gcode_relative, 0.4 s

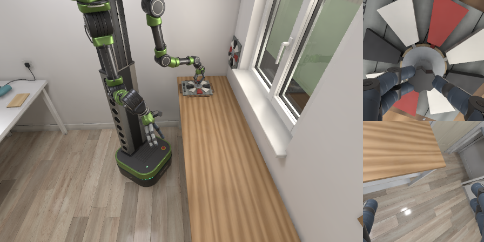R 548 -396 356, 66 -25 -71, 26 -80 53, 126, tips 0 -75 146, 12 74 147, -12 74 147. L 260 620 77, -2 -4 -100, 61 79 -5, 22, tips 0 19 145, 12 -19 146, -12 -19 146. Base. Camera 988 -907 1092, -38 63 -67, 85 53 1

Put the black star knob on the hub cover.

T2 G91 G1 X-0.4 Y-0.2 Z-3.2 A0.0 B0.0 C0.0 S6.6
